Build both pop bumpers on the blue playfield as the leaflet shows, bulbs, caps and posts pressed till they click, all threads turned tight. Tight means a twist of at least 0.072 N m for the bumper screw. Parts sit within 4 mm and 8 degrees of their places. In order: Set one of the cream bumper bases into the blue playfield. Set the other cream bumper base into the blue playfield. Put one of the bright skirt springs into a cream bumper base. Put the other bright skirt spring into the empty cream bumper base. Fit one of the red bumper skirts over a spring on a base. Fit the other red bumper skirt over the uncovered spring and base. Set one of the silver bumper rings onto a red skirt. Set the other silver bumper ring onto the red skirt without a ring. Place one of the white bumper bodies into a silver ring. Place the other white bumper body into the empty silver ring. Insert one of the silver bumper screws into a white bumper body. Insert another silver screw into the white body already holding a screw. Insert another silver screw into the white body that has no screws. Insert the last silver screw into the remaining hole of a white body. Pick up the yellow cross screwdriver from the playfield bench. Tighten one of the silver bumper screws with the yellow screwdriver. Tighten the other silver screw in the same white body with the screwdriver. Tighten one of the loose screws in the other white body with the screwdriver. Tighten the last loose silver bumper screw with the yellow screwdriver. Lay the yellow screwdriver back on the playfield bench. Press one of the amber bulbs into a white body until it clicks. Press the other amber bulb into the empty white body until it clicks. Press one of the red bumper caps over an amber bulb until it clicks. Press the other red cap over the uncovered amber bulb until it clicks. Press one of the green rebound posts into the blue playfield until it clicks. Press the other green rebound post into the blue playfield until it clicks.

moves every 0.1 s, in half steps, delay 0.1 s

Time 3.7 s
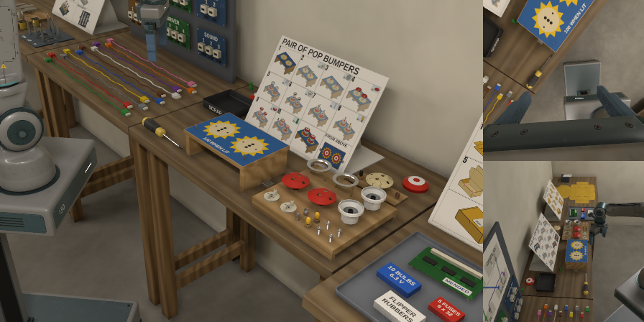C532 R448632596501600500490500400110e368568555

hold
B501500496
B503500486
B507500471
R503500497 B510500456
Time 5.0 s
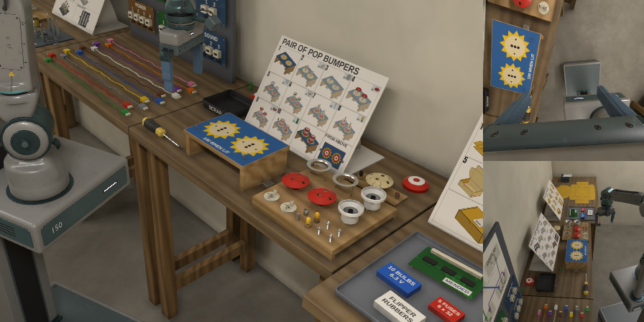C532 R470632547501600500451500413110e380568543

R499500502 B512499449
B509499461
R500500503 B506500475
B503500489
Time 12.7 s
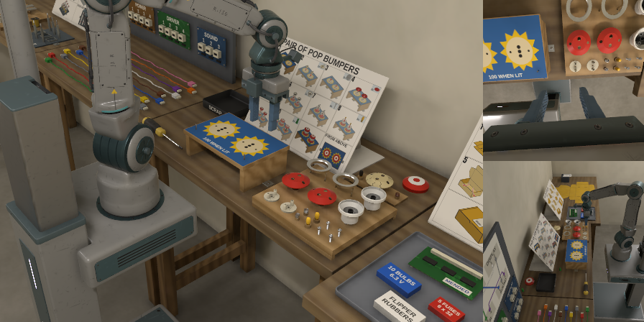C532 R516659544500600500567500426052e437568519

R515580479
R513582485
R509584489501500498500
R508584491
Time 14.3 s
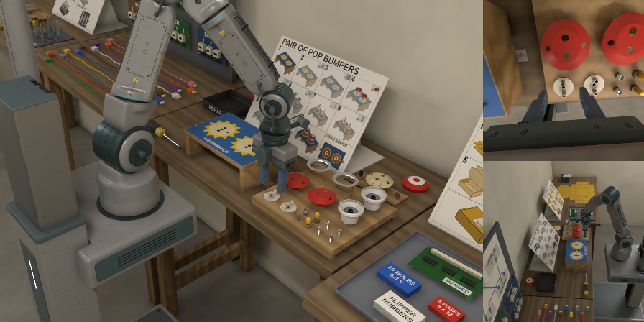C532 R523698537501600499566499424052e462574551

R500528500
R500526500
R498524499
R500514500
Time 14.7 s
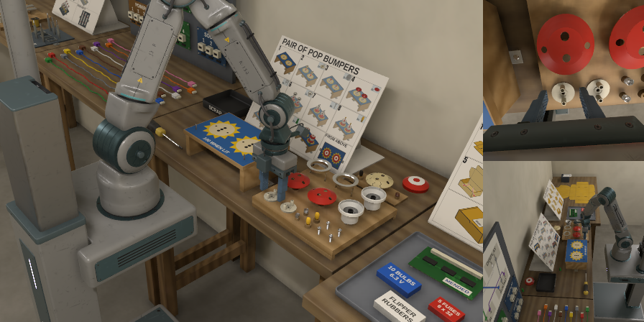C532 R523704537501600499566499425052e467577553

R500504500
hold
R500500500500500500483
R500500500
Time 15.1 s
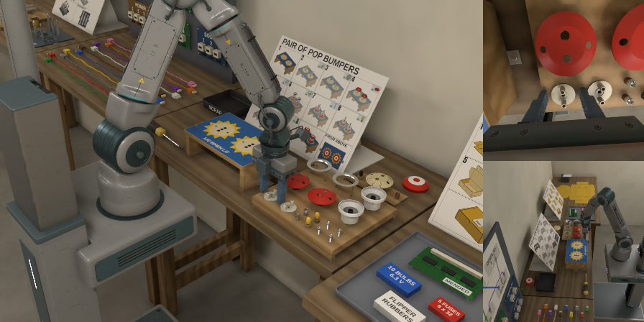C532 R523705537501600499566499425052e469577554

hold
hold
R500496500
R500482500
R499464502e470486495
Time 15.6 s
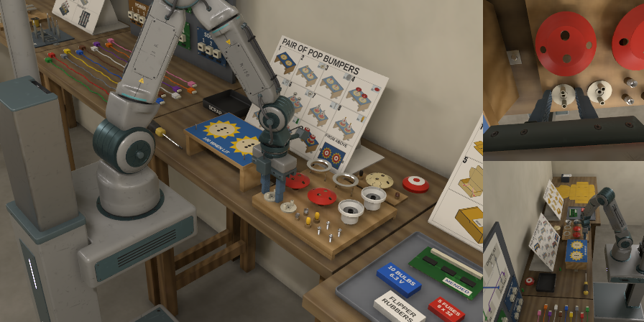C532 R523705537501600499566499425039e469577553

R494436510e443476484
R488418521e425468465
R474420543
R463436566
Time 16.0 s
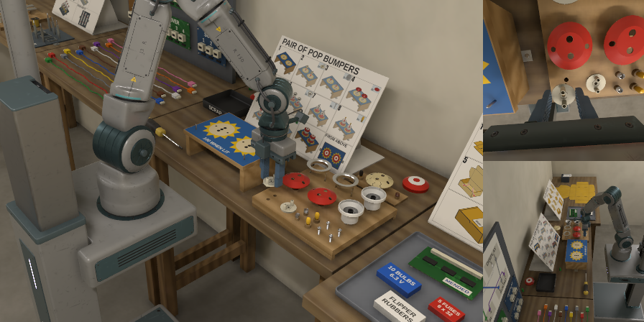C532 R521692540501600499566499425039e457572549

R453462583
R450484591
R449496595500500503500
R447498597
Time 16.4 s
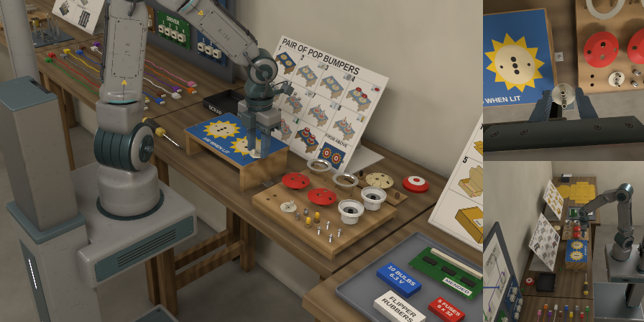C532 R512683557501600499566499425039e445568539

R447500597
R449500595
R450500597
R450500597
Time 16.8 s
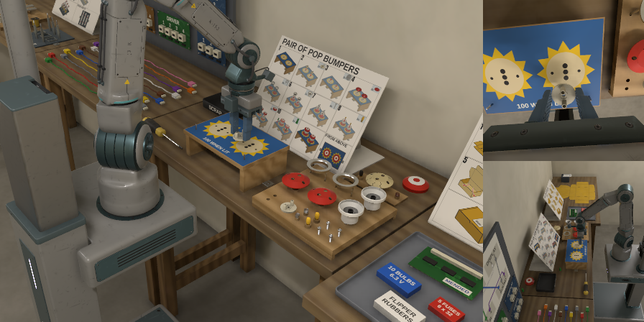C532 R502682576500600499566499425039e443568541

R452502588
R460504576
R474514549e489508541
R488524524
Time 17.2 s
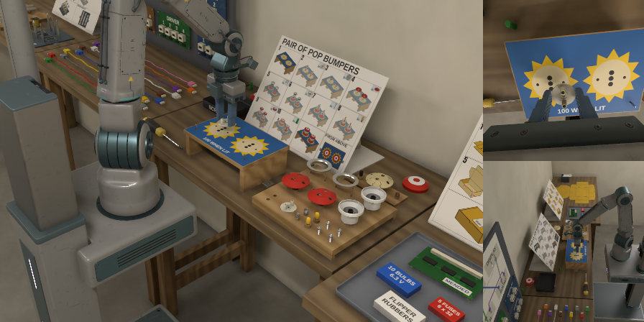C532 R490683598500600500565500424039e441570549

R496518507
hold
R501500498
hold
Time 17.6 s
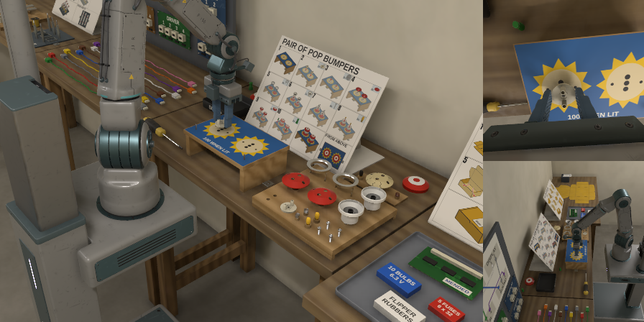C532 R489686601500600500566500424039e440571554

hold
R499504502
R499508504
R499510507500500497500
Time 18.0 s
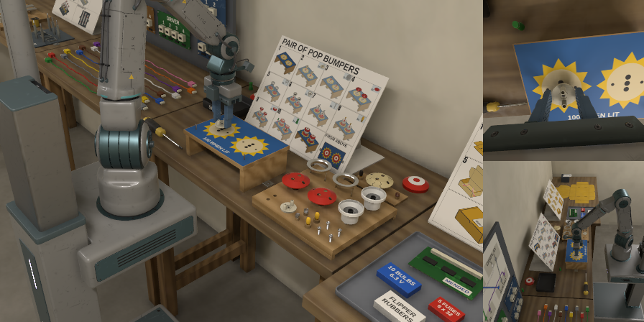C532 R488687601500600500566500424039e440571554

R499510504
R499510502
R500510500
R500512500
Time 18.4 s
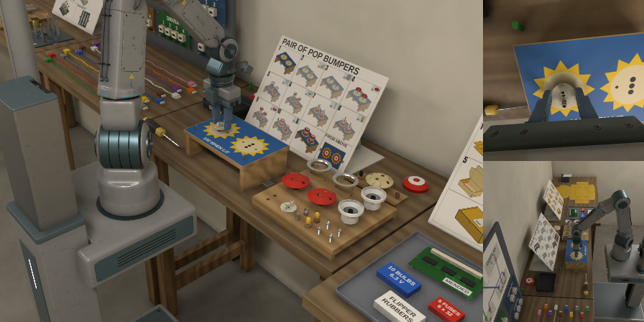C532 R488689602501600500566499424039e440571556

R500512500
R500508500
hold
R500500500
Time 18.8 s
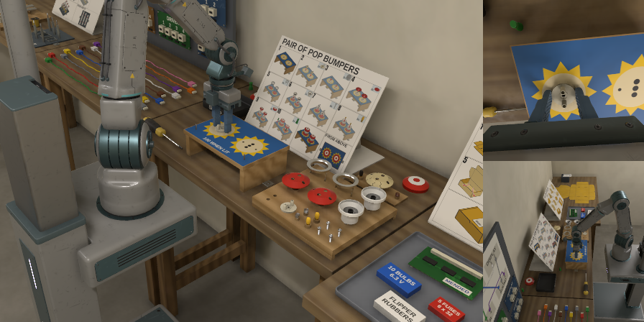C532 R488691602501600500566499425039e440572558

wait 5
R501500498500500500513
hold
hold
hold
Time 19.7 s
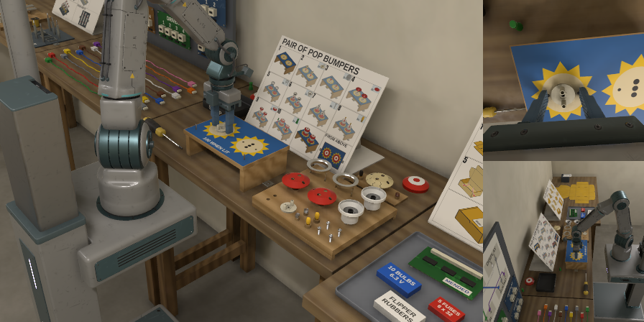C532 R488691602501600500566499425052e440572558

R500496500
R500478500
R501464496
R509462484
R519470469
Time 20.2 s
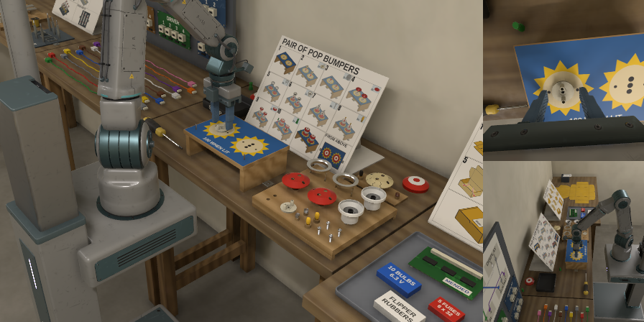C532 R489687601501600500566499424052e440571554

R534484445
R543494424
R549500413
R552500410
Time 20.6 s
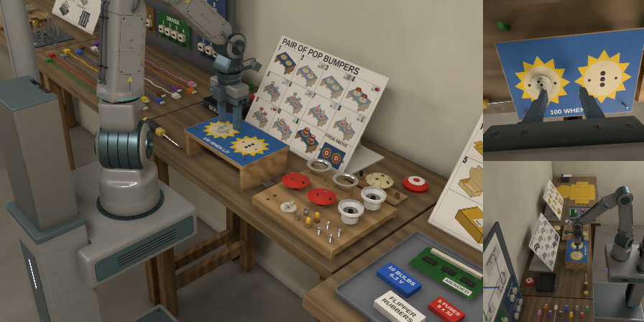C532 R495683590501600500566499424052e441569546

R552500410
R552500410
R553500409
R554500412
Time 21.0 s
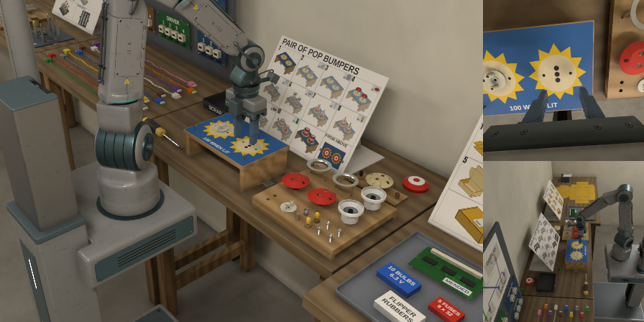C532 R507683570501600500566499424052e444568541

R554500412500500500500
R554500412
R555500410
R554502412e544514529
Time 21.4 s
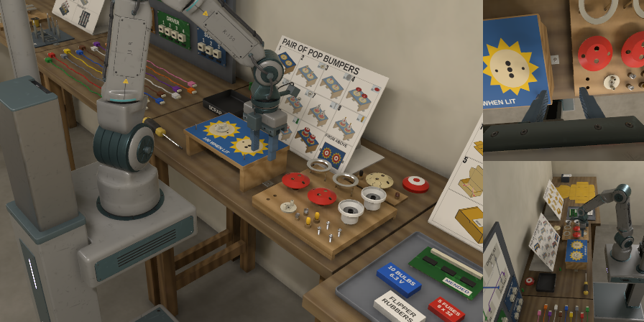C532 R518683550501600500566500425052e449569543

R551514415
R547528422
R537550440
R522562461
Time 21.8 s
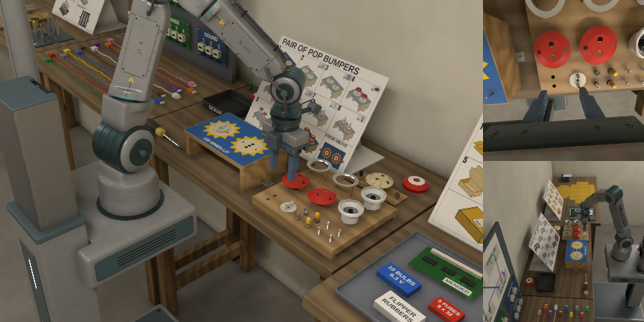C532 R529686532500600500566499425052e461573549

R510558482
R502542494
R500520500
hold
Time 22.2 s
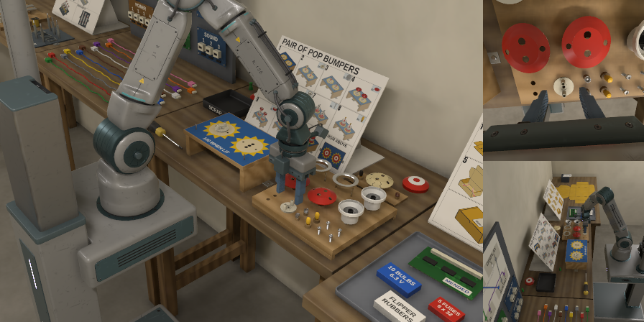C532 R532697526500600499566499425052e473578551

R500500500
hold
R500502500
R500514500
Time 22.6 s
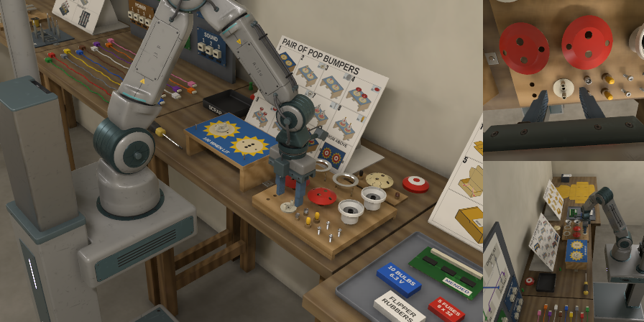C532 R532699526501600499566499425052e473579552

R500526497
R501530498
R500526500
R499516502
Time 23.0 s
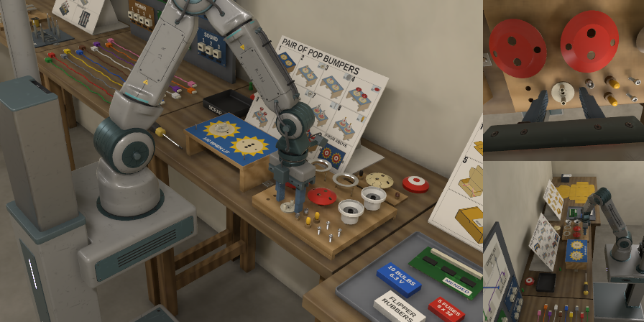C532 R532704526500600499566499425052e477581552

hold
hold
R501500498498500499483
R501500498
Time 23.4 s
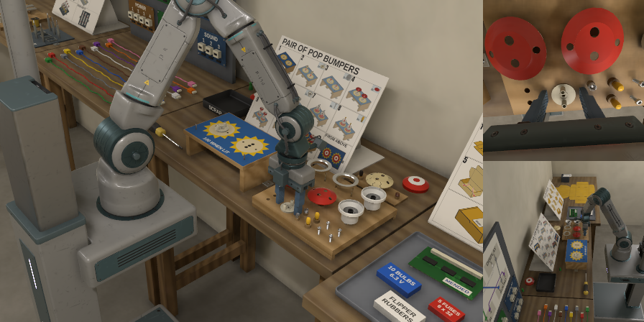C532 R532705526501600499566499425049e478581552

hold
hold
R500496500
R500482500
R497462503
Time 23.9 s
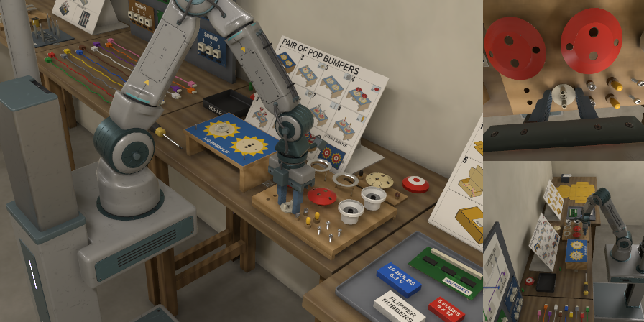C532 R532705526501600499566498425038e478581552

R494438510
R488422524e433470493
R476426547502500501500
R466444571
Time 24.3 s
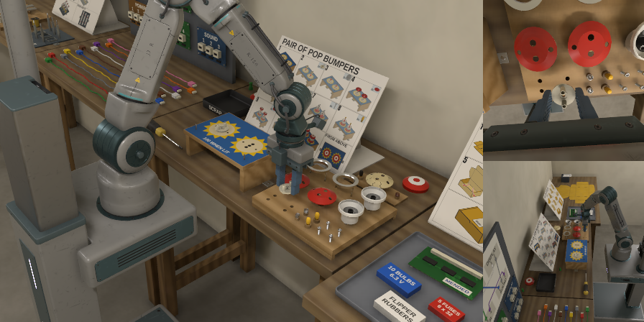C532 R531691530502600499566498425038e467576551

R459470586
R455490593
R456498596
R456500596
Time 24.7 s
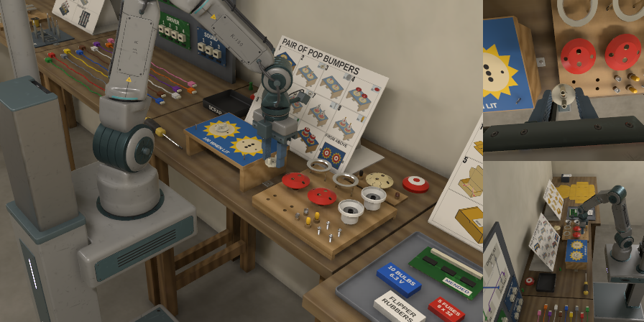C532 R522685549501600499566498425038e453571548

R456500596
R455500593e477498515
R459500586e480500517
R465502573
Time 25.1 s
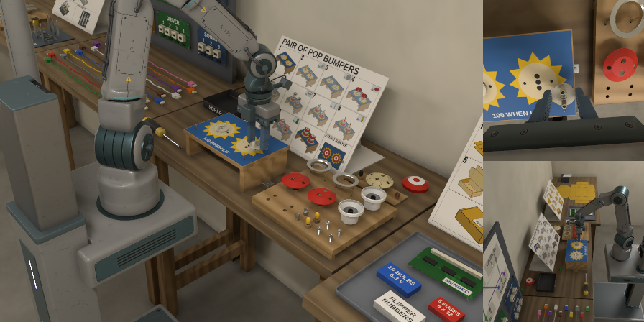C532 R512685570502600500566499425038e447570548

R478510547
R491516524
R496512507
hold
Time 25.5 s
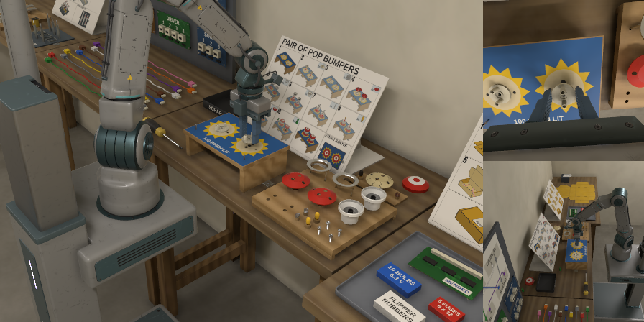C532 R508687579501600500566499425038e445571552

hold
hold
R502502501
R503506500
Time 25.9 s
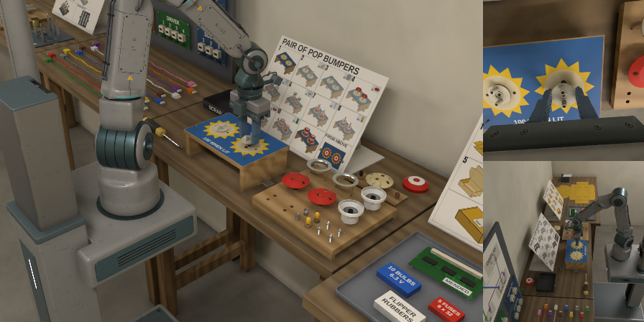C532 R508687579501600500566499425038e445571552

R503508500
R503510500
R502510501
R500512500
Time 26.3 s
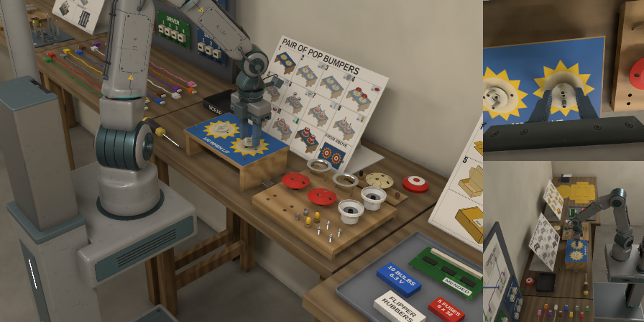C532 R508689579501600500566499425038e446571554

R500512500
R501510498
R500506500
hold
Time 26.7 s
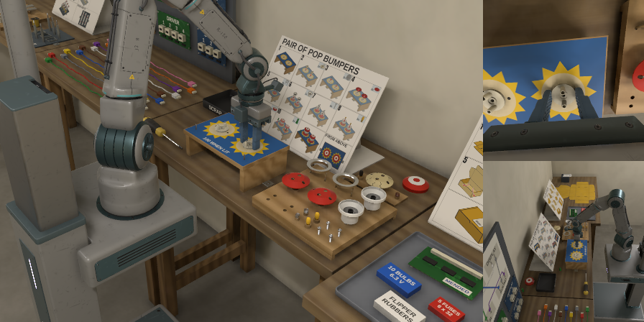C532 R508691579501600500566499425038e447572557

R500500500
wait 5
R500500500500500500513
hold
hold
hold
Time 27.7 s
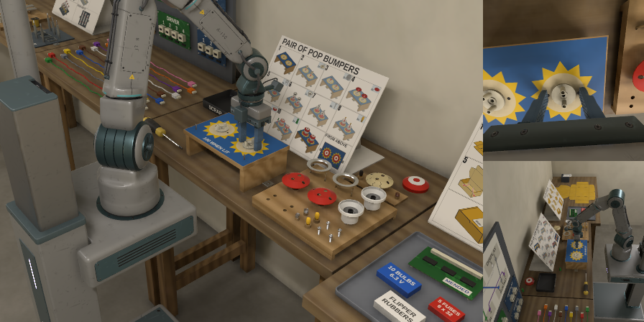C532 R508691579501600500566499425051e447572557

R500494500
R500476500
R502462494
R511462481
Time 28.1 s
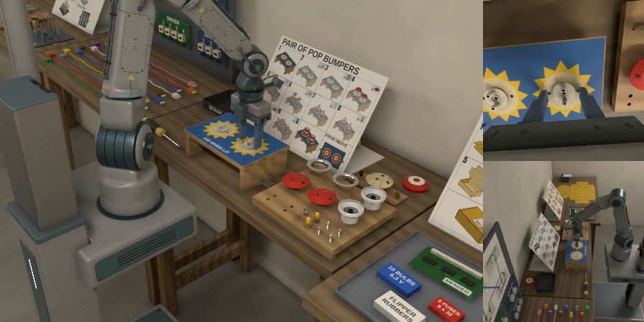C532 R508688579501600500566499425051e446571555

R521472463
R537486437
R548496418500500500469
R555500410
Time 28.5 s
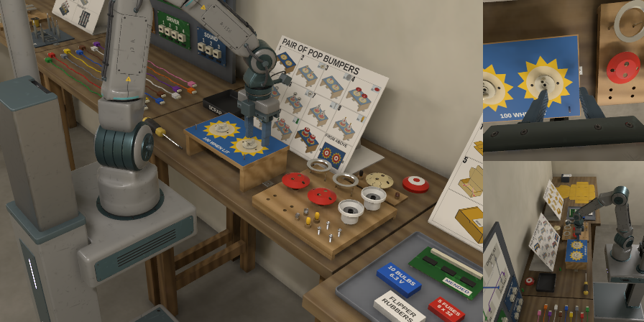C532 R514683568501600500566499425051e446570548

R555500407
R555500407
R555500407
R555500407
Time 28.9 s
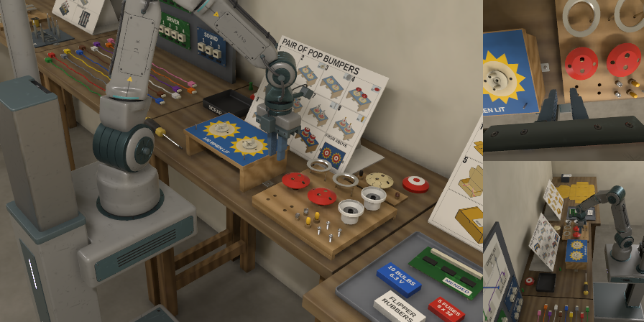C532 R526683548501600500566499425020e454571549

R555502407e557520514
R555510410
R550526419
R537548437
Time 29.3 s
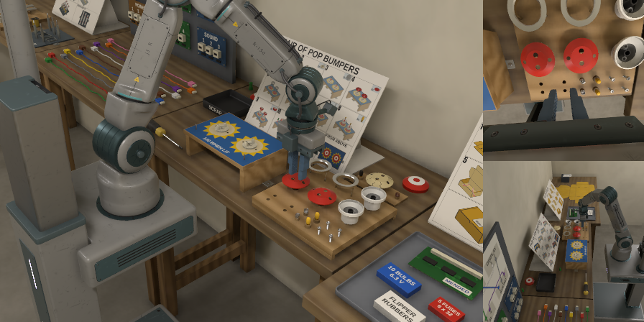C532 R538685528501600500566499425020e466576551

R525562458498500499500
R513558482
R504542495
R498520499
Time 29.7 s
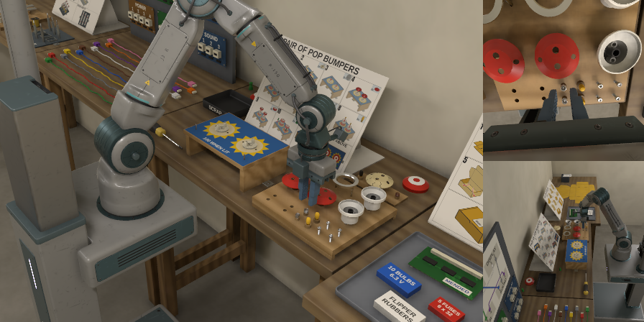C532 R543697520500600499566499425020e480582551

hold
hold
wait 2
R500508500
R500518500
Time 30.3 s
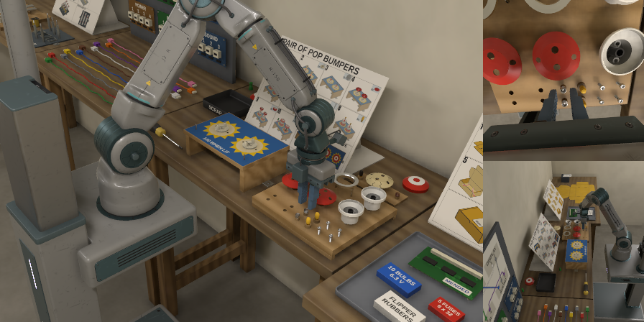C532 R543698520501600499566499425020e481583551

R500522500
R500518500
R500510500
hold
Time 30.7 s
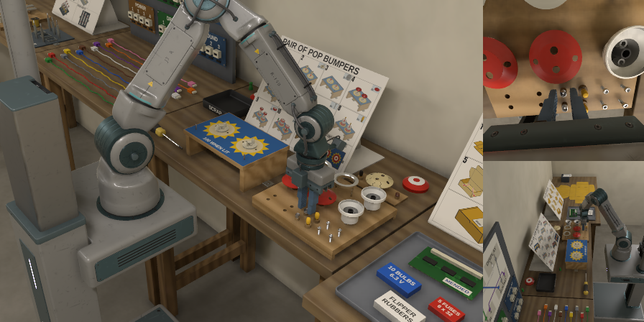C532 R543702520501600499566499425020e484584552

hold
R500500500500500500487
hold
hold
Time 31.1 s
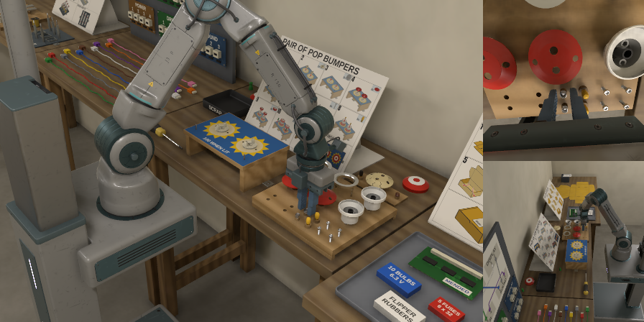C532 R543703520501600499566499425016e484585552

hold
R500496500
R500482500
R499464502
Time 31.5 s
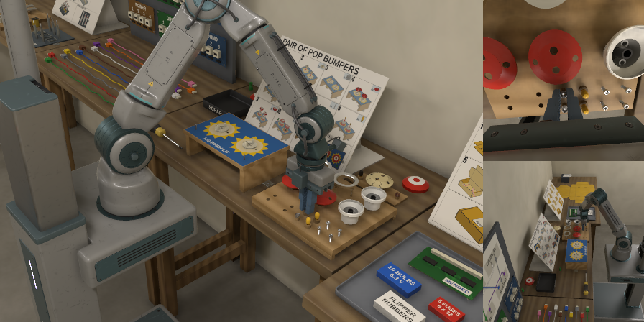C532 R543702520501600499566499425010e484585552

R493438512499500502500
R482422524e437468507
R464430548497500503500
R451452571495500506500
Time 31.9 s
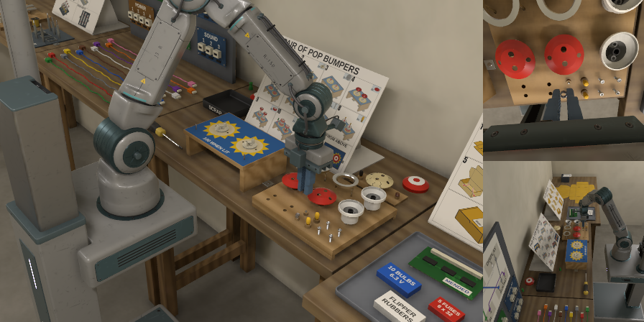C532 R540688524500600498566498425010e475579552

R445476584495500506500
R441492589496500507500
R439498587496500507500
R440500590495500506500e456492512
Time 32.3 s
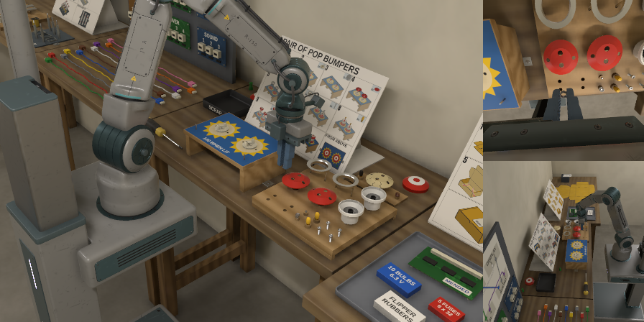C532 R529683540497600495566499425010e460574553

R440502590495500506500
R440500590495500506500
R438500589495500509500
R440500590495500509500
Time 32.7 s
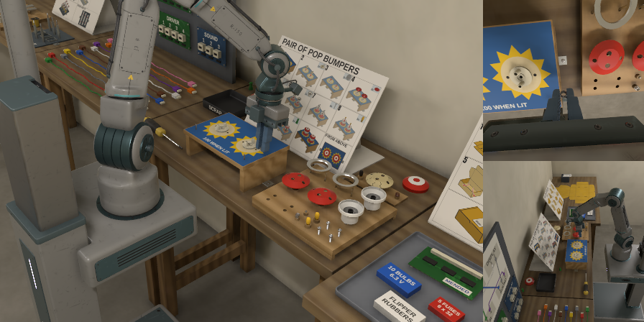C532 R514683562492599491566498425010e450572555

R441500592495500506500
R441498589496500505500e475506526
R441498589496500507500
R441500589496500507500
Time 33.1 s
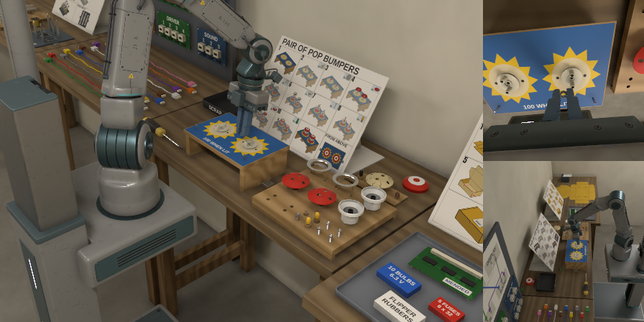C532 R501683582487598487566498425010e445573559

R445500584496500505500
R451500574496500505500
R469508550
R484518526500500503500
